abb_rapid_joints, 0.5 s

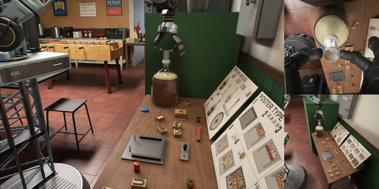R joints -53 44 0 74 0 62 48, 547 640 330, -1 0 -100, 100 8 -1, 34, tips 0 -31 158, 30 95 176, 0 27 160, -30 95 176. Torso joints 578. Camera 983 -486 505, -44 82 -35, 88 47 0
MoveAbsJ [-52.7,44.2,-0.1,73.8,0.4,62.4,47.8], vmax, fine, tool0;
g_MoveTo 34.3;
Set_thumb [0.0,-30.9,157.6];
Set_index [30.3,94.8,176.1];
Set_middle [0.0,26.7,160.0];
Set_ring [-30.3,95.3,175.6];
Set_torso [577.6];

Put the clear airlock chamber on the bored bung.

MoveAbsJ [-52.7,43.5,0.0,73.3,0.4,63.6,47.8], vmax, fine, tool0;
g_MoveTo 39.3;
Set_thumb [0.0,-33.5,157.7];
Set_index [30.3,95.1,175.9];
Set_middle [0.0,28.0,160.0];
Set_ring [-30.3,95.4,175.5];
